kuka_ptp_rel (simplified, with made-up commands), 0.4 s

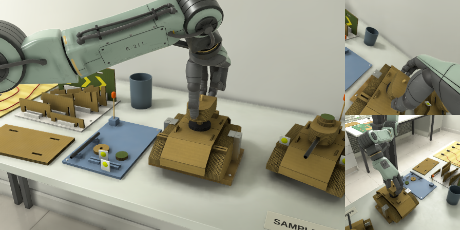R joints 76 37 70 30 -85 -52, 345 -620 1005, 0 0 -100, 93 -36 0, 78, tips 19 7 149, 31 104 150, 8 105 150, -13 52 68. Torso joints 759. Camera -388 -559 1354, 88 1 -47, 2 -100 2

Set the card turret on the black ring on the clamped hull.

PTP_REL {A1 -0.01, A2 -0.10, A3 -0.57, A4 0.02, A5 0.58, A6 -0.32}
GRIP(63.6)
